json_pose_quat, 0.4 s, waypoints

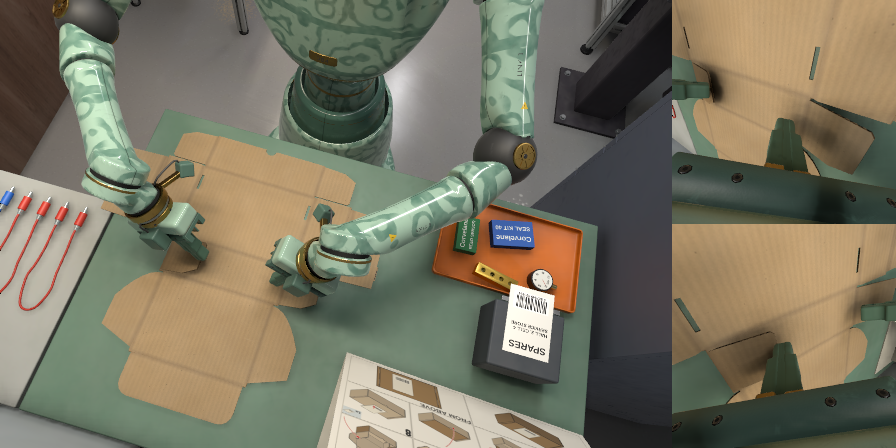R 594 -75 815, 14 47 -87, -8 88 46, 0. L 591 73 815, 17 -48 -86, 8 88 -47, 0. Base. Camera 741 188 1591, -34 -6 -94, -33 94 6
{"right": {"position": [0.594, -0.075, 0.815], "rotation": [0.078, -0.022, 0.967, 0.242], "gripper": 0.000}, "left": {"position": [0.591, 0.073, 0.815], "rotation": [0.093, 0.018, 0.965, -0.246], "gripper": 0.000}, "base": [0.000, 0.000, 0.000]}

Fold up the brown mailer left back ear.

{"right": {"position": [0.551, -0.089, 0.843], "rotation": [0.092, -0.024, 0.976, 0.193], "gripper": 0.040}, "left": {"position": [0.580, 0.161, 0.836], "rotation": [0.098, 0.009, 0.965, -0.245]}}
